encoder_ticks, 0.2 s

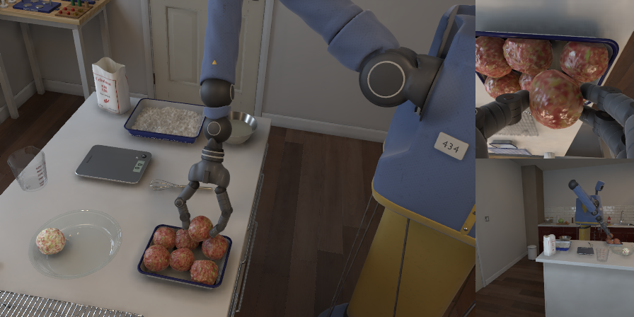R joints 16 118 -64 138 -4 -10 -5, 441 -538 1010, 53 20 -83, -37 93 -1, 55, tips 0 -39 177, 15 39 178, -15 39 178. Torso joints 805. Base. Camera 1088 -60 1890, -67 -40 -62, -55 83 6
2229,3391,1320,3624,2000,1929,1995,55,0,-39,177,15,39,178,-15,39,178,805,0,0,2048

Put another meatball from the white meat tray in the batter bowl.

2215,3452,1315,3612,1965,2002,1975,40,0,-33,176,15,36,178,-15,35,178,805,0,0,2048
